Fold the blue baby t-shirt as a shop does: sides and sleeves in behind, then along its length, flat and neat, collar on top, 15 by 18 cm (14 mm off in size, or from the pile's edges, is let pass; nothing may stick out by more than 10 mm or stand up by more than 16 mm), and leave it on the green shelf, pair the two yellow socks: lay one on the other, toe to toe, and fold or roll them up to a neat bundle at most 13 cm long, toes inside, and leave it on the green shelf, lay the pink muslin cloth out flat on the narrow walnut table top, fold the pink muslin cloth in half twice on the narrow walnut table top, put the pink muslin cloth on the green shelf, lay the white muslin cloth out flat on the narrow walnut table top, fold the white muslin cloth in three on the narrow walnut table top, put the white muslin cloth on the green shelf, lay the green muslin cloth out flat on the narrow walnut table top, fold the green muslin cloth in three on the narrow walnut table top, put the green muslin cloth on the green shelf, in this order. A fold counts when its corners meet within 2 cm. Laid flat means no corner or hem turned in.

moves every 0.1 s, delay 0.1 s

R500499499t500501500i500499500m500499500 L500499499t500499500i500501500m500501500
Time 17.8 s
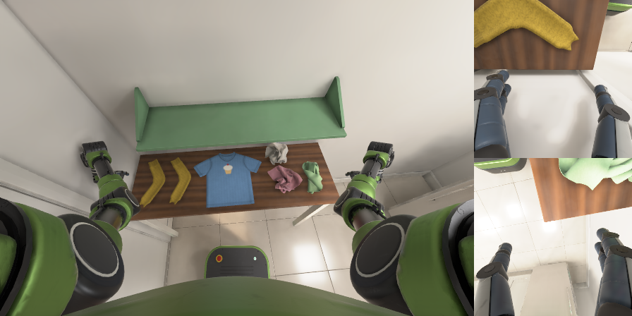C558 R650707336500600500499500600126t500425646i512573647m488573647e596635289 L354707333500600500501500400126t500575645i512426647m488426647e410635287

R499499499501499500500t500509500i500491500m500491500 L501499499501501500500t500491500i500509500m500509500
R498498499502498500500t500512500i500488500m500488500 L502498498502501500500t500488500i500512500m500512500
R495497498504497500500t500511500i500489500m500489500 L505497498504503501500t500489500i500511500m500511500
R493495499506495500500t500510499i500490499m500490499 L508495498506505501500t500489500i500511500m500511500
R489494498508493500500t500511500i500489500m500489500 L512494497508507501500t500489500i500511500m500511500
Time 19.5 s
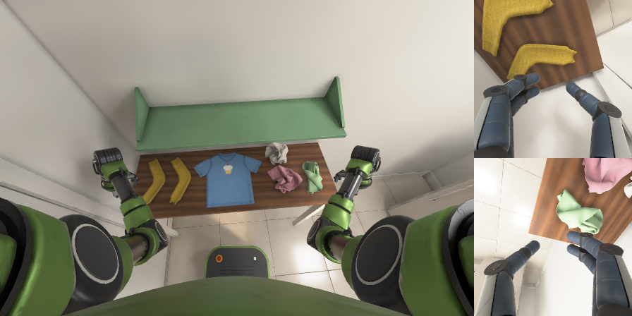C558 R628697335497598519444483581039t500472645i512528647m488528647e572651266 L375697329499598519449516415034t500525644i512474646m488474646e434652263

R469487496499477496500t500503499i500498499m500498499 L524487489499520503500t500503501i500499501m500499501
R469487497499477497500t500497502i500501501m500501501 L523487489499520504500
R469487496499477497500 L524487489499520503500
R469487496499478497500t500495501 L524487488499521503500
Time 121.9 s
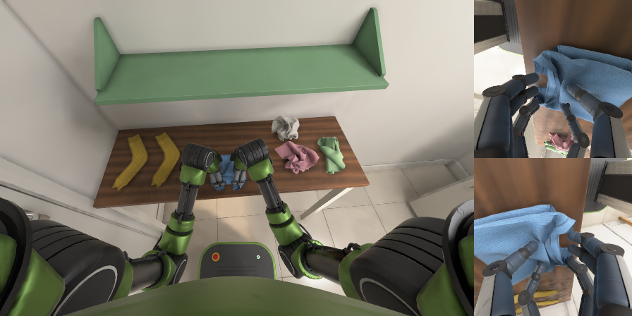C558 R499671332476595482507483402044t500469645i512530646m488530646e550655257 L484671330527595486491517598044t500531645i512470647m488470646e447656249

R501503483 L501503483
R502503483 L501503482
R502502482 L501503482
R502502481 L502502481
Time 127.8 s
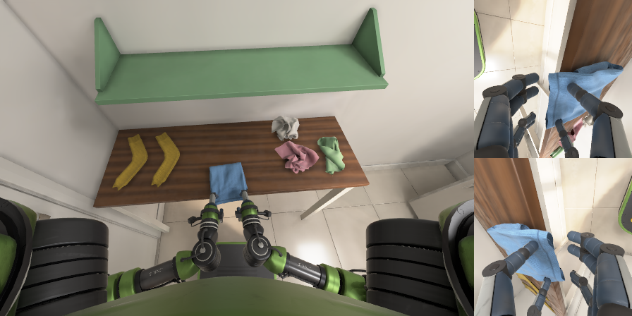C558 R503682309482576563498563423044t500469645i512530646m488530646e594646233 L478682307507576565486436576044t500531645i512470647m488470646e395641232

R499503501508500501500 L501503501508500500500
R500502501506500500500 L500502501506500500500
R500501501504500500500
R500501500503500500500 L500501500502500501500
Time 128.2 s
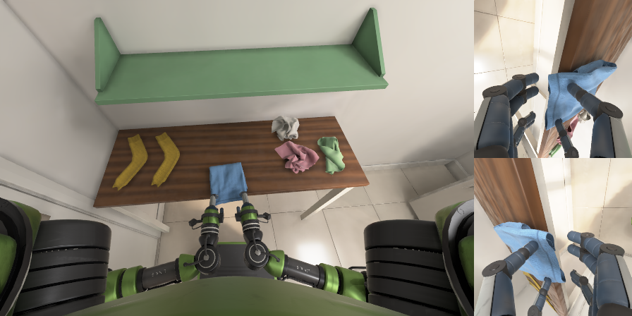C558 R503682309482571568497569428044t500469645i512530646m488530646e595646235 L478682307507571570486431571044t500531645i512470647m488470646e394641235

hold
hold
hold
hold
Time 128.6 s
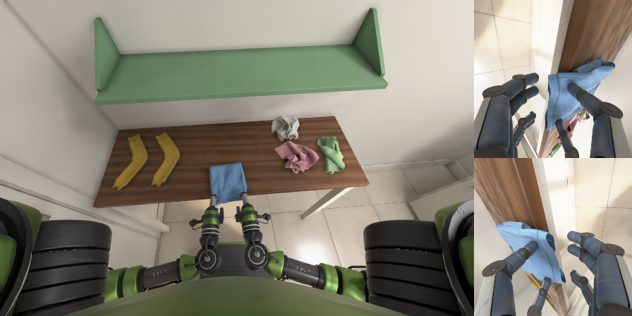C558 R503683310482570570497570429044t500469645i512530646m488530646e595646235 L478682308507570571486430570044t500531645i512470647m488470646e394641235

R500498500t500504500i500496500m500496500 L500498500t500495500i500505500m500505500
R500497501 L500497500
R500496502t500504500i500496500m500496500 L500496500t500495500i500505500
R500495502t500504500i500496500m500496500 L500496500t500495500i500505500m500505500
R500495502t500504500i500496500m500496500 L500495500t500495500i500505500m500505500
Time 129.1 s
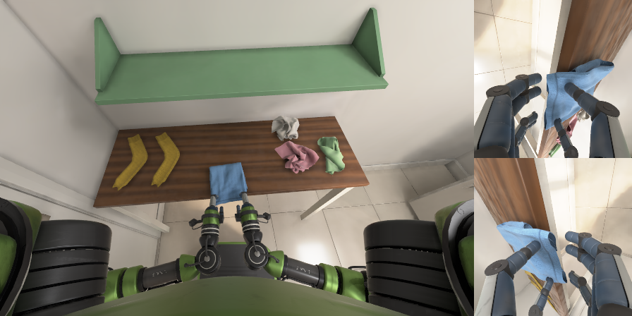C558 R503682310482570570497570429036t500473645i512526646m488526646e595646234 L478681308507570571486430570033t500525645i512476647m488475646e394641235

R500495502t500504500i500496500m500496500 L500495500t500495500i500505500
R500496502t500504500i500496500m500496500 L500495500t500495500i500505500m500505500
R500496502t500504500i500496500m500496500 L500495500t500495500i500505500m500505500
R500495502t500504500i500496500m500496500 L500495501t500495500i500505500
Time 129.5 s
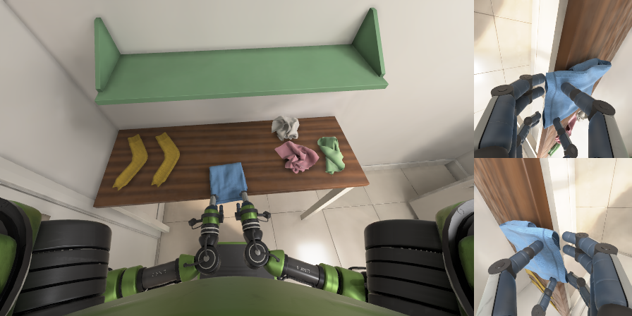C558 R503680311482570570497570429026t500478645i512521646m488521646e594646234 L478680308507570571486430570021t500519645i512481647m488481646e394641235

R500495502t500504500i500496500m500496500 L500495501t500495500i500505500m500505500
R500495503t500504500i500496500m500496500 L500495500t500495500i500505500m500505500
R500495503t500504500i500496500m500496500 L500496500t500495500i500505500
R500495502t500504500i500496500m500496500 L500496500t500495500i500505500m500505500
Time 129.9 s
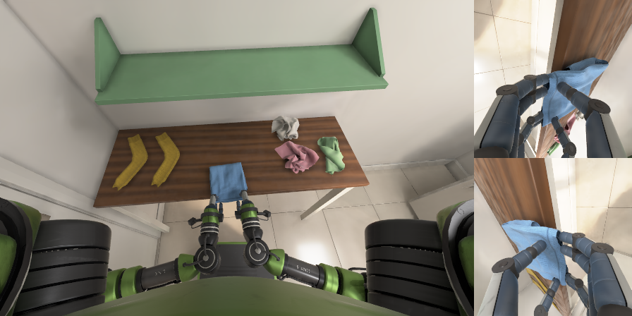C558 R503679312482570569497570429017t500482645i512517646m488517646e594646233 L478678308507570571486430570010t500514645i512487647m488486646e394641234

R500495502t500504500i500496500m500496500 L500496500t500495500i500505500m500505500
R500495502t500504500i500496500m500496500 L501495500t500495500i500505500m500505500
R500496502t500504500i500496500m500496500 L501495500t500495500i500506500m500505500
Rt500504500i500496500m500496500 Lt500495500i500506500m500505500
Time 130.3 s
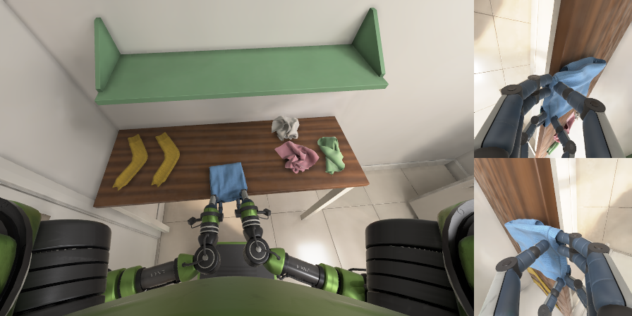C558 R503677313482570569497570429008t500487645i512513646m488513646e593646232 L478677308507570571486430570000t500508646i512491647m488491647e394641234

R500498501t500504500i500496500m500496500 L500498500t500495500i500507499m500505500
Rt500504500i500496500m500496500 Lt500494500i500508499m500506500
Rt500504500i500496500m500496500 Lt500498499m500506499
Rt500504500i500495500m500496500 Lt500495498i500505498m500503499
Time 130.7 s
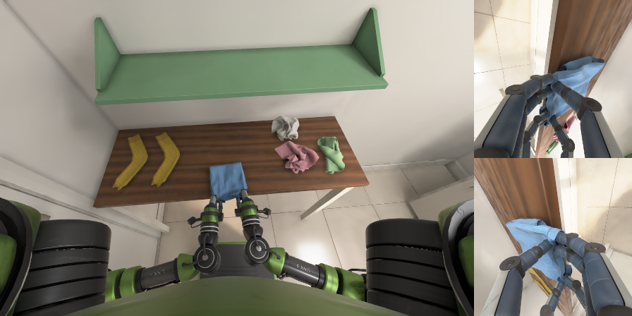C558 R503677313482570570497570429000t500492645i512509647m488508646e593646232 L478677308507570571486430570000t500508647i512493649m488494648e394641234

Rt500504500i500495500m500496500 Lt500486493i500513494m500510495
Rt500504500i500495500m500495500 Lt500477488i500518490m500516492
Rt500505500i500494500m500495500 Lt500472484i500523488m500520489
Rt500506499i500493499m500494499
Rt500507497i500494497m500495497
Rt500516492i500486494m500487494
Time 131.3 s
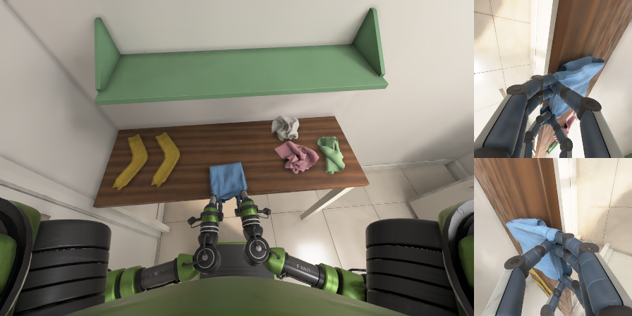C558 R503677313482570570497570429000t500494646i512504648m488505647e593646232 L478677308507570571486430570000t500506646i512494648m488496647e394641234

Rt500524486i500480489m500481490
Rt500526484i500478488m500479489
Rt500525485i500479489
hold
L500499500
R500497499 L500497500
R500494500499500500500 L500494500
R500490500 L500490500499500500500
R500487501498500500500 L500486501
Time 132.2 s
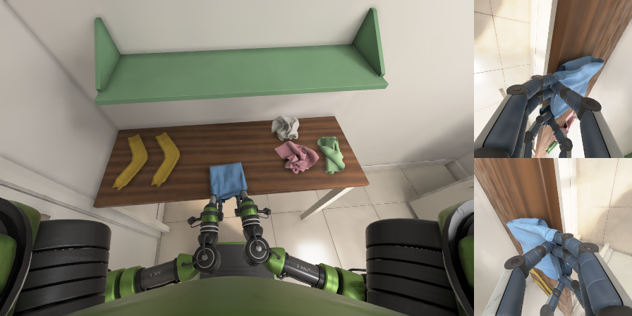C558 R503676313482570569497570428000t500495646i512504647m488504647e593646232 L478675308507570571486430570000t500506646i512494648m488496647e394641234

R500483502498500500500 L500482502498500499500
R500480504497500500500 L500480504498500499500
R500477506497500500500 L500478506497500500500
R499477507497500500500 L500478507497500500500
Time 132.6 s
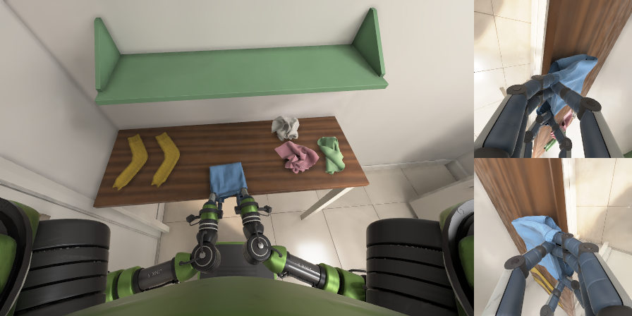C558 R503671314482572567497568427000t500495646i512504647m488504647e592646231 L478670309507572570486432572000t500506646i512494648m488496647e395641231

R499478509497500499500 L499477509497500500500
R499479511496500499500 L499479511496500500500
R499480514496499500500 L498480514496500500500
R499481516496499500500 L498482516496500499500
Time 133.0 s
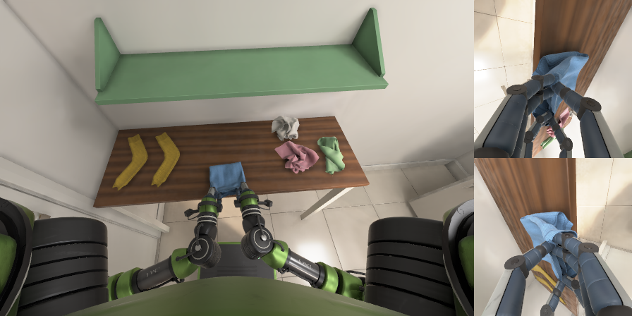C558 R502664317483575564498565424000t500495646i512504647m488504647e587648229 L478664312507574566486435575000t500506646i512494648m488496647e399642226

R499482519496500500500 L498483519496501499500
R499484521496500500500 L498484521496501499500
R498486523496500500500 L498486523497501500500
R499489522497500499500 L498488522497500500500
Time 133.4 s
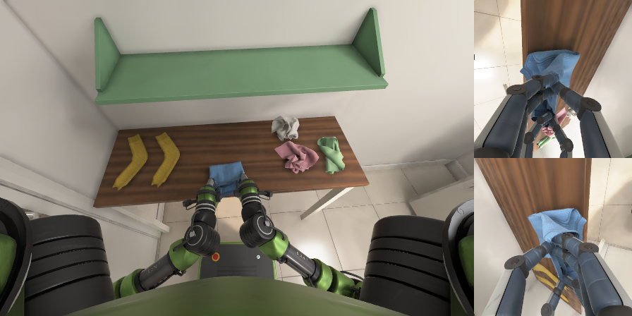C558 R502659323482577561498561421000t500495646i512504647m488504647e579651229 L477659318508578563486439578000t500506646i512494648m488496647e407645221

R499491519498500499500 L498491520498500500500
R499493516498500500500 L499493516498500500500
R499496512 L499495512
R499497508499500500500 L499497507499500500500
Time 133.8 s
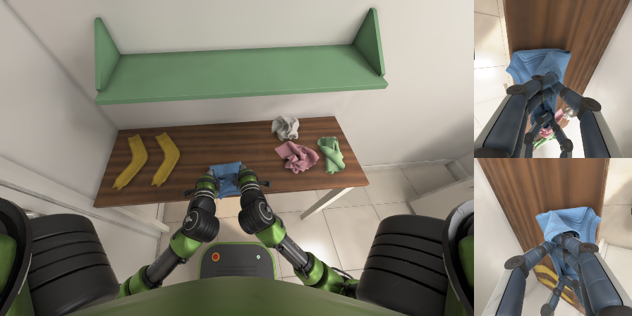C558 R502656329483579558498559419000t500495646i512504647m488504647e573653230 L477656324508579560486441579000t500506646i512494648m488496647e415648220

L499498504
hold
hold
hold
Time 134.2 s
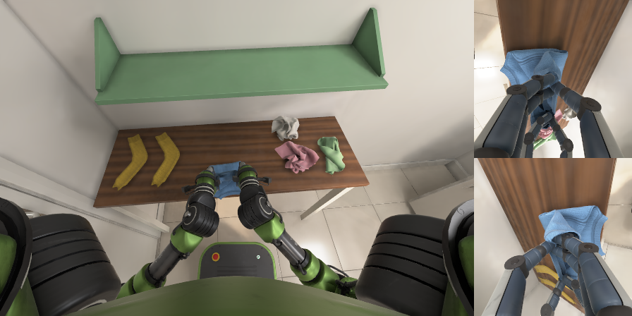C558 R501656330483580558499558419000t500495646i512504647m488504647e571653231 L476655326508580560486442580000t500506646i512494648m488496647e416648220

R500499501499500500500 L501499501499500500500
R500497503 L500497503
R500495507497499500500 L500495506497500500500
R499492510496499500500 L499493509496500500500
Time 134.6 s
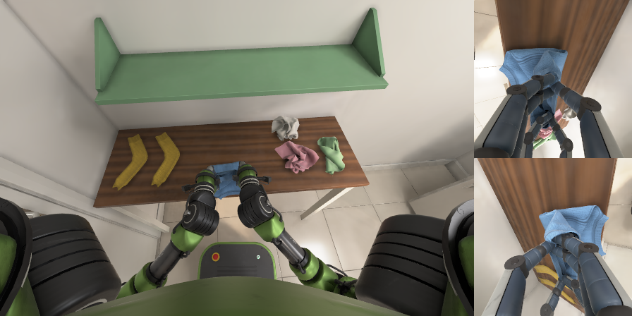C558 R501655331483580557499557418000t500495646i512504647m488504647e570653232 L476655327508580559486442581000t500506646i512494648m488496647e418649221

R499490513494499499500 L499490513495501499500
R498488516493500499500 L498488516493501499500
R498485520492500499500 L497486519492501499500
R497484522491499499500 L497484522491500500500
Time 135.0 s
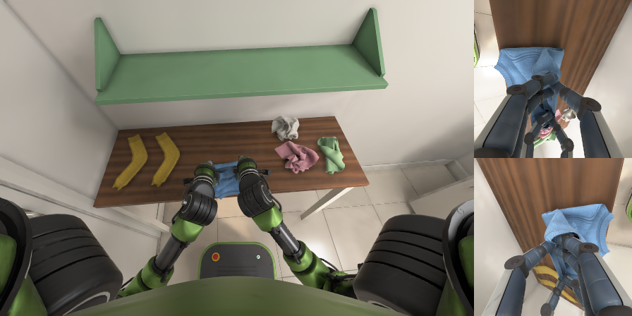C558 R501651337483585550500550414000t500495646i512504647m488504647e562655237 L476651332509585552486450585000t500506646i512494648m488496647e427652225

R498482524491499499500 L497483523491500500500
R497482524491499499500 L498482524490501500500
R497481524491499499500 L497481524491501499500
R497481524492500499500 L497480524492501499500
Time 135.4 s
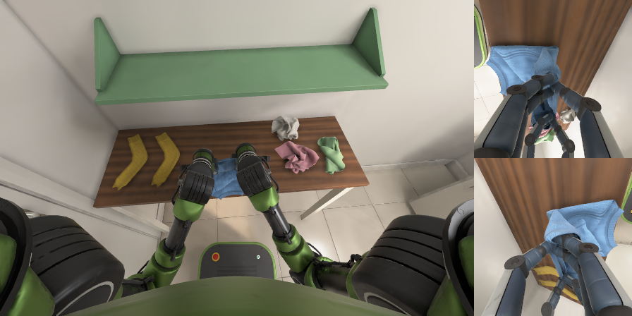C558 R500647343483589542501542409000t500495646i512504647m488504647e551656249 L475647339510589544486458590000t500506646i512494648m488496647e438655238

R497479524493500499500 L496479524493501500500
R497479524493500499500 L497478523493501500500
R497480523494499500500 L497479523494500500500
R497483524494499500500 L497483524494500500500
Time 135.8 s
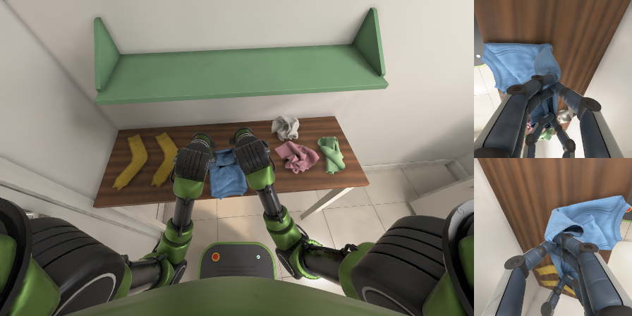C558 R499641351484592534501535406000t500495646i512504647m488504647e543654262 L474640346511592537487465593000t500506646i512494648m488496647e446656253

R496489525 L496490525
R496496526499500500500 L496497526499500500500
R495505527502500500500 L495505527502500500500
R496511527504501500500 L495511527504500500500
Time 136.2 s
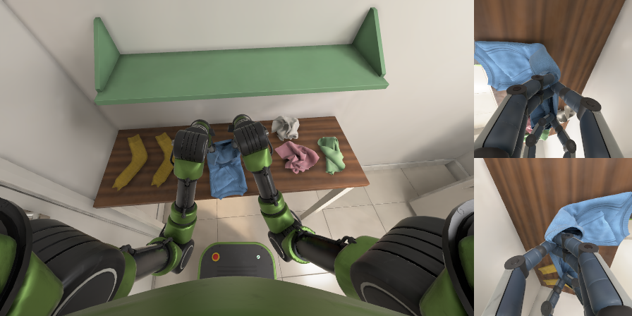C558 R500639358484593532502532405000t500495646i512504647m488504647e541651270 L475639353511593534486468594000t500506646i512494648m488496647e451654261

R497513522505501500500 L496513522505500500500
R498513514505501500500 L498513515505500500500
R500510501506500501500 L500509502506499500500
R501506489506500501500 L502506489506499501500
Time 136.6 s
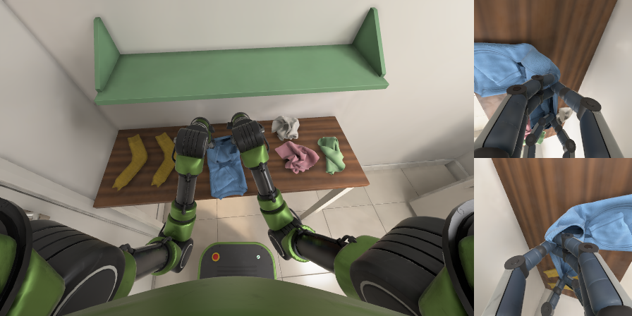C558 R499643364484592536502537407000t500495646i512504647m488504647e542652269 L474643359511592538486463592000t500506646i512494648m488496647e450655260

R503504477507500501500 L503504476507499501500
R505502469506500501500 L504503468507500501500
R506503465506501501500 L504503464506500500500
R506503464506501501500 L505503464506500500500
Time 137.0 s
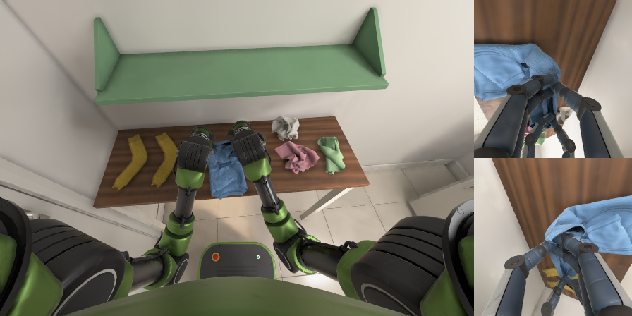C558 R500644355483588543501544410000t500495646i512504647m488504647e547654259 L475644350509588546486456589000t500506646i512494648m488496647e447656248

R505506466506501500500 L504505467506500500500
R504508469506500500500 L504507469506500501500
R504510471506500500500 L504510471506500501500
R504512472506500501500 L504512472506499500500
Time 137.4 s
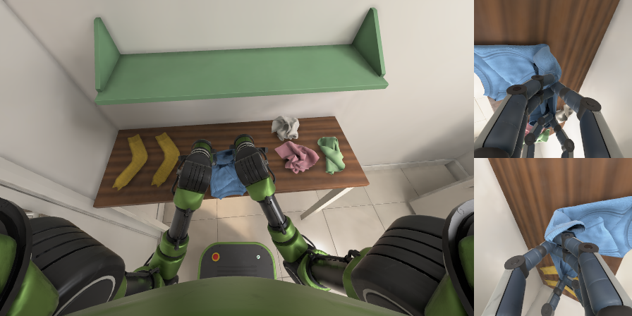C558 R499646348483586549500549413000t500495646i512504647m488504647e552656249 L474646343509586551486451586000t500506646i512494648m488496647e437655236

R504515473507500501500 L504515473507500500500
R504516474507500501500 L504516474507500500500
R504517474507500500500 L503517474507500501500
R504517474506500501500 L503517474506500500500
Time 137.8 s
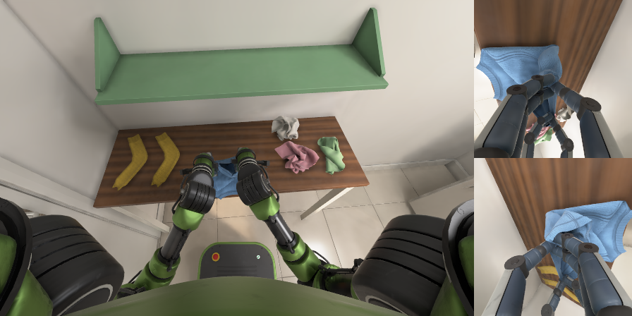C558 R500651340482582555499556417000t500495646i512504647m488504647e561655238 L475651335509582557486444582000t500506646i512494648m488496647e428652225

R504518475506500501500 L503518475506500500500
R504519476505500501500 L503519476506500500500
R504519476505501500500 L504520476505499501500
R503520477505501500500 L504520477505499501500
